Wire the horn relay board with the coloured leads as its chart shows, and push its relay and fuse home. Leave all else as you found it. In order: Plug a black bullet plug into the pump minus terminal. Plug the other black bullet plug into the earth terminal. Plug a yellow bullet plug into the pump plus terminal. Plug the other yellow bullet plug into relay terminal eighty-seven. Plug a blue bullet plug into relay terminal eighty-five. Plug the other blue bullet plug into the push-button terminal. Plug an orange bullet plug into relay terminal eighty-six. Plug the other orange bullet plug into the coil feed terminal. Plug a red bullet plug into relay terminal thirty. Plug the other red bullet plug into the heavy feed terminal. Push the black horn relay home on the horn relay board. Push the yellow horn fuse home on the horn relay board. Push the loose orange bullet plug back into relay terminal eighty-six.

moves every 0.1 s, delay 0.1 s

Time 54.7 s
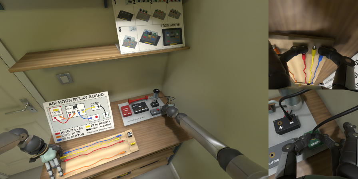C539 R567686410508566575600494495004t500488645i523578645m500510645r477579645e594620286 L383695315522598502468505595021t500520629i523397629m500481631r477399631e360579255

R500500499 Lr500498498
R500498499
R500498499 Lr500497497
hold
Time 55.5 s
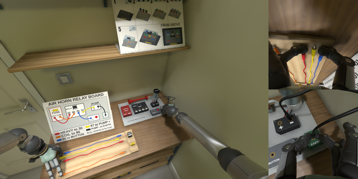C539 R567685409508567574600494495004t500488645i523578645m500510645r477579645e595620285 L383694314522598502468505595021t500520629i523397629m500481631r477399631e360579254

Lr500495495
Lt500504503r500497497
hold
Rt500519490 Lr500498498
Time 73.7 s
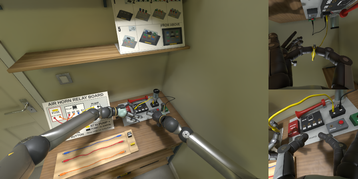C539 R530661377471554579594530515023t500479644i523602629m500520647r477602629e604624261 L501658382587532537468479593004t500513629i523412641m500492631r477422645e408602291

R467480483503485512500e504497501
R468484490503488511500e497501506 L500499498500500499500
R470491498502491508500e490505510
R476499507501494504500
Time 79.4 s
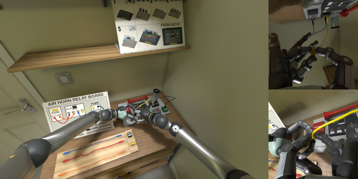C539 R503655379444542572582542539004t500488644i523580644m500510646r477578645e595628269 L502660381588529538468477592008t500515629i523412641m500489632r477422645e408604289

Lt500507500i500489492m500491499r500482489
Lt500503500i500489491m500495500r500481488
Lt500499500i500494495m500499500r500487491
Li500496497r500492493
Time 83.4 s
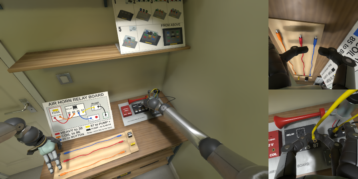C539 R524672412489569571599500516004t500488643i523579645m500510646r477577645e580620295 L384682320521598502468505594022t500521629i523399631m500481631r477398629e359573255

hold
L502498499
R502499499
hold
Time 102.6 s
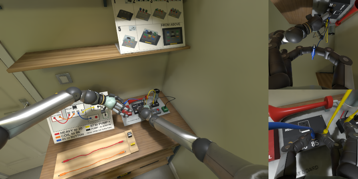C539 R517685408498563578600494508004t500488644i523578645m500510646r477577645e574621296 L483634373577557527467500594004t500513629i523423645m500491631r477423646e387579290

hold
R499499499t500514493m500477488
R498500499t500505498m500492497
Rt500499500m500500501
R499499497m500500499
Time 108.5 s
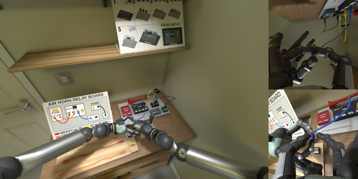C539 R503656354445540573582542539015t500483645i523603629m500516647r477599632e613615267 L501660355588529538468477592004t500513629i523422645m500491631r477423646e391607276

Rt500505500m500495500
Rt500501499m500498499
Rt500508496i500497502m500487494r500502498 Lt500497498m500505498
Rt500515492i500494505m500476487r500499501 Lt500499499m500502499
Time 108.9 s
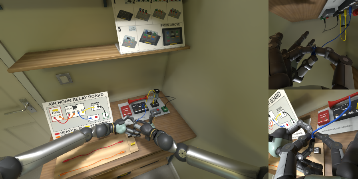C539 R503656354445540573582542539008t500487645i523603629m500512647r477599632e612615268 L501660355588529538468477592004t500513629i523422645m500491631r477423646e391607276

Rt500520489i500494505m500469482r500496503 Lt500501500m500499500
Rt500519490i500494505m500470483r500494504
Ri500494505r500494505 Lt500502500m500499500
Ri500493505r500493504
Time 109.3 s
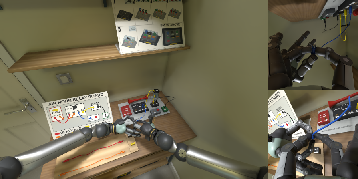C539 R503656354445540573582542539004t500489644i523597634m500511646r477595636e612615268 L501660355588529538468477592006t500514628i523422645m500490631r477423646e391607276

Rt500518492i500493504r500493504 Lt500504500m500497499
Ri500493504r500493504 Lt500507500i500492496m500491499r500492496
Ri500493504r500493504 Li500486492m500489499r500486492
Ri500493504r500493504 Lt500504500i500486492m500493500r500484491
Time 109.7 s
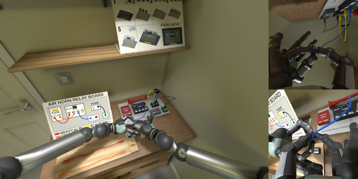C539 R503656354445540573582542539004t500489644i523588640m500511646r477587641e612615268 L501660355588529538468477592012t500517628i523421644m500487631r477422645e391607276

Ri500493504r500494503 Lt500501500i500487491m500498500r500485490
Li500489492r500488491
L498499498i500491494r500491493
Ri500497501r500498501 L491496495r500494495
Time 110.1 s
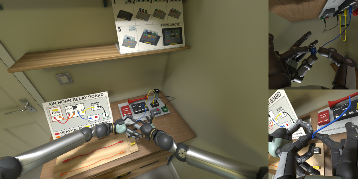C539 R503656354445540573582542539004t500489644i523582644m500511646r477580644e612615268 L501660355588529538468477592022t500521628i523406636m500481630r477405636e391607276

L483494491i500496497
L476493487500500501500
R500500499 L471493485499500502500r500499499
R506502504499502497500 L465497481497500505500
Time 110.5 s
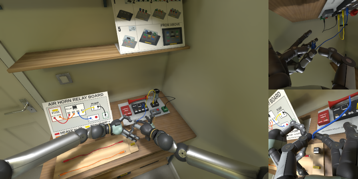C539 R503656354445540573582542539004t500489644i523578645m500511646r477578645e612615267 L495658352587530538468477592021t500520628i523398629m500481630r477398630e385604272

R513504510498505494500 L462502477494500508500
R520506518497508492500 L459504474493500510500e472475483
R525509523496510490500 L458505474493500511500e474474483
R528511526496512488500 L457506473493499511500e476475481
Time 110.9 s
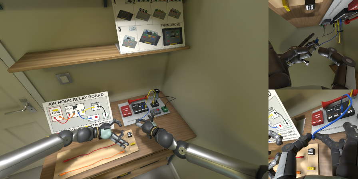C539 R509658359453546576587537532004t500489644i523578645m500511646r477578645e612615269 L478659343583542536470480593021t500520628i523397629m500481630r477398629e372596264

R529511527496512487500 L458505473493499511500
R530511527495512487500 L457505473493500511500
R531510527495512487500e484510507 L457506473492500511500
R530511527495512487500e478516504 L458505473492500511500
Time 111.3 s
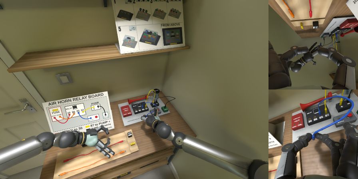C539 R522663371476558578597521514004t500489644i523578645m500511646r477578645e609615274 L459661331574559532471485595021t500520628i523397629m500481630r477398629e362585255

R530512528495512487500e475515507 L457505473493500512500
R525510529496510490500 L458506474493500512500
R521508533497508492500 L458506473492499512500
R514507534499505495500 L459506474492499511500
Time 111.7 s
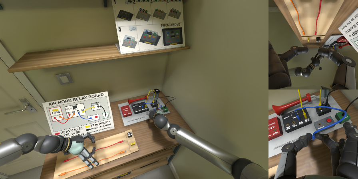C539 R535669383500566575600504497004t500489644i523578645m500511646r477578645e600621277 L439665320562574525473490596021t500520628i523397629m500481630r477398629e357576246

R507504533500503498500 L458506474493500511500
R504502527 L458506474493500511500
R502501520e489498513 L458506473492499512500
R501500510 L459506472492499512500
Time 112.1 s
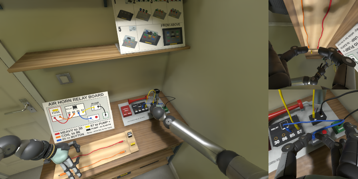C539 R539672397507567574600498492004t500489644i523578645m500511646r477578645e592622284 L420668309548586517473496596021t500520628i523397629m500481630r477398629e354570238

L459506473493500511500
L459505474493499511500
L460507474493499512500
L468515479494500510500
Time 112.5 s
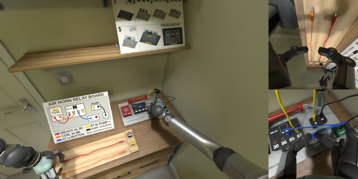C539 R539672400507566574600499492004t500489644i523578645m500511646r477578645e591621286 L401671297533594508472501596021t500520628i523397629m500481630r477398629e353566231

L481522486495500507500
L494523494497499504500
L504519499
L505510500500500501500
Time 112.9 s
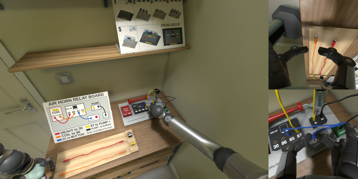C539 R539672400507566574600499492004t500489644i523578645m500511646r477578645e591621286 L391679291522597502471505596021t500520628i523397629m500481630r477398629e353568232

hold
hold
hold
hold
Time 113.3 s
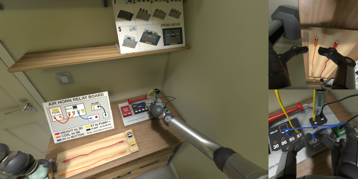C539 R539672400507566574600499492004t500489644i523578645m500511646r477578645e591621286 L392682291522598501471505596021t500520628i523397629m500481630r477398629e353569234

hold
R502499500 L502499500
L502498500
hold
hold
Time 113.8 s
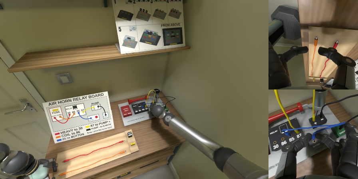C539 R540672401507566574600499492004t500489644i523578645m500511646r477578645e591621286 L392682291522598502471505596021t500520628i523397629m500481630r477398629e353569234

hold
R501506499499500499500 L504510501
R501512499499500498500 L506520503500499500500e503508515
R501514499499500497500 L506523504500498500500e504511516
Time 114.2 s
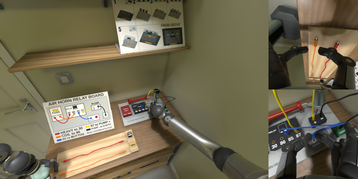C539 R540674401508567574600497492004t500489644i523578645m500511646r477578645e591622287 L393685292522598501471505595021t500520628i523397629m500481630r477398629e353570235

R500513499 L505521504
R500511499 L504517500
R501507498 L501511499
R502505498 L501506499
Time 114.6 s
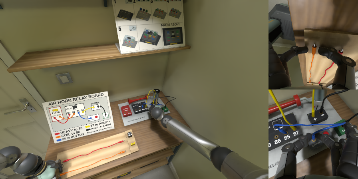C539 R540679400509567573600495492004t500489644i523578645m500511646r477578645e589622287 L394693293522598502469505595021t500520628i523397629m500481630r477398629e355574239

R501504499
R501505499 Lt500500501
R501507499
R501510498
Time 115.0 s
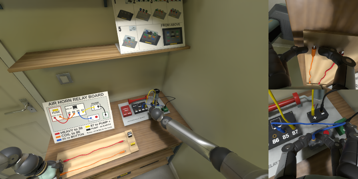C539 R540681400509567574600495492004t500489644i523578645m500511646r477578645e589622287 L394694293522598502469505595021t500520628i523397629m500481630r477398629e355575240

R502514498 Lt500500502
R502517497
R502519497
hold
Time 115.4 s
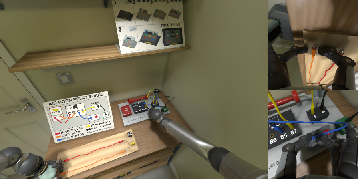C539 R540684401509566574600496492001t500490644i523578645m500509645r477578645e587623288 L394694294522598502469504595021t500520628i523397629m500481630r477398629e355575241

R501511494t500517491 Lt500501502
hold
Rt500516492 Lt500502502
Lt500503502
R500509491m500477486e500499500
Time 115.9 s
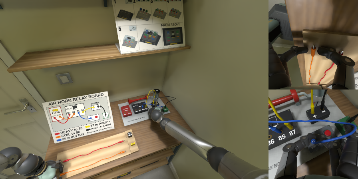C539 R540685402509566574600496491000t500492643i523578645m500504643r477578645e586623287 L394694293521598502469504595020t500519628i523397629m500481630r477398629e355575240

R501511491
Rt500496502i500525484m500502503r500525484 Lt500503502
Rm500501503
Rm500499502
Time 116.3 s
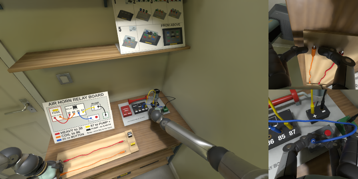C539 R540686402509566574600496491000t500491644i523582643m500504644r477582643e587623288 L394694293522598502469505595021t500520628i523397629m500481630r477398629e355575240

R500509492t500499500m500499499 Lt500503503
Rt500508497i500500499m500486493r500500499
R500506493t500516492i500496504m500476485r500496503
R500503494t500519490i500494505m500471481r500493506
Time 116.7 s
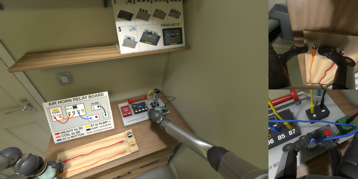C539 R540686402509566575600496491000t500490644i523602630m500506647r477601630e586623288 L394694293522598502469505595021t500520629i523397629m500481630r477398629e355575240

R500500494i500494505r500494505
R500497493t500518490i500494505r500496503
Ri500494505r500496503
Ri500493505
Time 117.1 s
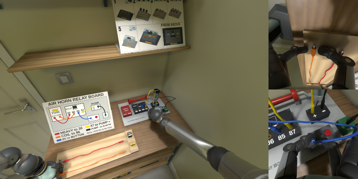C539 R540686401509567574600495491000t500492644i523595635m500503645r477593637e587623287 L394694293521598502469505595020t500519629i523397629m500481630r477398629e355575239

Rr500497502
Ri500497502 Lt500504503
Ri500497502
Ri500497502
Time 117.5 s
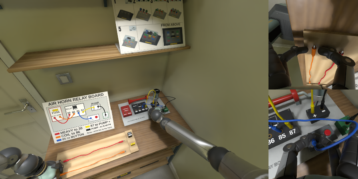C539 R540685401509567574600495492000t500492643i523589640m500504645r477589640e587623287 L394694293521598502469505595021t500520629i523397629m500481630r477398629e355575240

R500500499t500512494m500481489r500499501
Rt500507497m500488494
Rt500509496m500485492r500499500
Rt500511495m500482490
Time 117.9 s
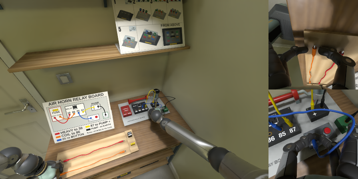C539 R540686400509567573600495492000t500492644i523586642m500504646r477588640e587623287 L394694293521598502469505595021t500520629i523397629m500481630r477398629e355575240

Rt500513494m500479488r500502499
Rt500515492m500476485
Rt500513494i500502499m500479488r500503498 Lt500498501m500503500
R500500500t500502498i500507495m500493495r500510493 L501501499t500496500m500505500
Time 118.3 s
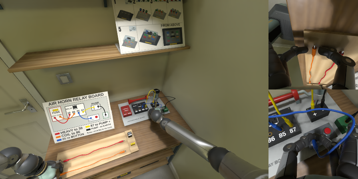C539 R540685400509567573600495492000t500492644i523586642m500504646r477586642e587623287 L394694293521598502469505595021t500520629i523397629m500481630r477398629e355575240

Rt500490501i500514490m500510500r500515489
Rt500486501m500516501 L501500498t500496500m500505500
R500497494i500511491 Lm500505500
R500492487r500507494 Lt500497500m500505500
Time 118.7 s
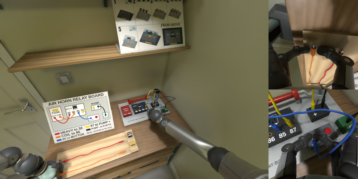C539 R540686400509567573600495492006t500486644i523595636m500510645r477596635e587623287 L394694293522598502469505595013t500517629i523397629m500486630r477398629e355575240

R499487479r500504496 Lt500497500m500505500
R499484474e516497491 Lt500496500m500505500
R496483470500499500500i500504496e518495491 Lt500501500m500501499
R491482465500497499500 Lt500499498i500502502m500504497r500503503
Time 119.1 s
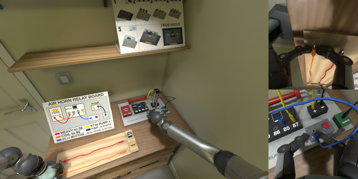C539 R539681392509567573600495492024t500478645i523599633m500520647r477602630e592623283 L394694293522598502469505595006t500515629i523397629m500490631r477398629e355575240

R482485461500494498500 Li500506505r500506505
R472492461500491497500 Lt500497498i500508506m500505497
R465496461499488496500e504495505 Lt500497499i500507506r500506505
R463498461499487496500 Li500506505m500504498r500506505
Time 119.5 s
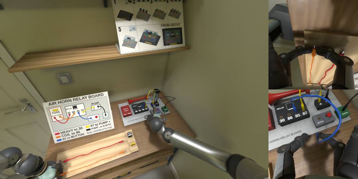C539 R530675377505567574600493501024t500478645i523599633m500520647r477602629e599620280 L394695293522598502469505595006t500515628i523402633m500491630r477402633e355575241

R463498462500487497500 Li500507505r500507505
R463498461500487497500 Li500504503
R463498460500487496500e490497515 Lr500502502
R463498461500487496500e486497518 Li500501501r500503502
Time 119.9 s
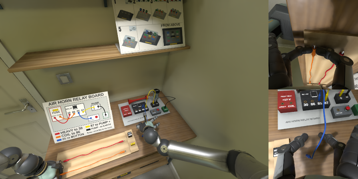C539 R514673360493568573597487521024t500478645i523599633m500520647r477602629e598619284 L394694293522598502469505595005t500515628i523410639m500491630r477410639e355575240

R463498462499487497500e482499517 Lt500497499i500500499m500505498r500504502
R462498460499487497500 Lr500503502
R463498461500488497500
R462498460500487496500 Lr500503501
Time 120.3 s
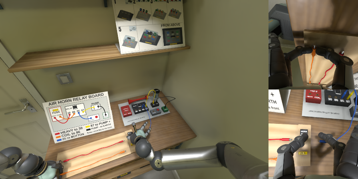C539 R499673345484569571591483537024t500478645i523599633m500520647r477602629e591618292 L394694293522598502469505595005t500514628i523410640m500491630r477413641e355575240

R463497460499487496500e466500518 Lr500501501
R463497461499487496500e464498518
R462497460499487497500 Lr500502501
R464498461500488497500 Lr500498498
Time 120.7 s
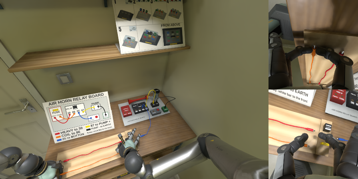C539 R479671326473570566579477557024t500478645i523599633m500520647r477602629e576617301 L394694293522598502469505595005t500514628i523414642m500491630r477413641e356575241

R473504462500489497500 L501498499
R488516463499492497500 L501495499r500500499
R503522469499495498500e491506495 L501493499r500503502
R510519480e500504495 L502491499r500505503
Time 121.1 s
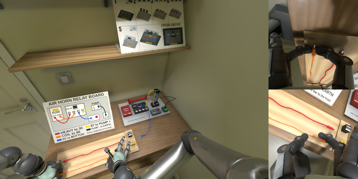C539 R468675310466572561568474569024t500478645i523599633m500520647r477602629e562618304 L395694293522598502469505595005t500514628i523414642m500491630r477413640e356575240

R510513489 L502492500
hold
hold
hold
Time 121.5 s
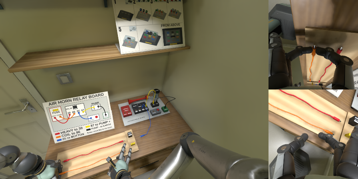C539 R470681305465572560566474570024t500478645i523599633m500520647r477602629e561619303 L395691293522598502469505595005t500514628i523414642m500491630r477417643e355574240

hold
R501499498
hold
L502499498
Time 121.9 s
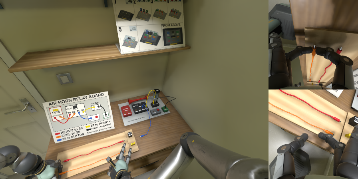C539 R470681305465572560566474570024t500478645i523599633m500520647r477602629e561619303 L395691293522598502469505595005t500514628i523414642m500491630r477417643e355574239

hold
L501499499
hold
hold
L501502499
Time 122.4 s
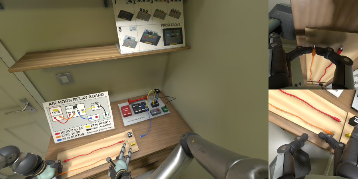C539 R470681305465572560566474570024t500478645i523599633m500520647r477602629e561619303 L395691293522598502469505595005t500514628i523414642m500491630r477417643e355574239

L501505499
L501506499
L501504499
L501501499
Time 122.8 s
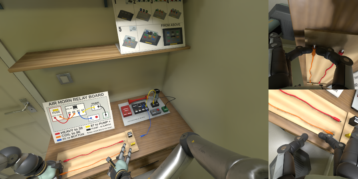C539 R470681305465572560566474570024t500478645i523599633m500520647r477602629e561619303 L395694293522598502469505595005t500514628i523414642m500491630r477417643e356575240

hold
hold
R506493507500502501500 Lt500499500i500497498m500502499
R511485517500504502500 Lt500499500i500499500m500501500
R516478526500506503500 Lt500501500m500499500
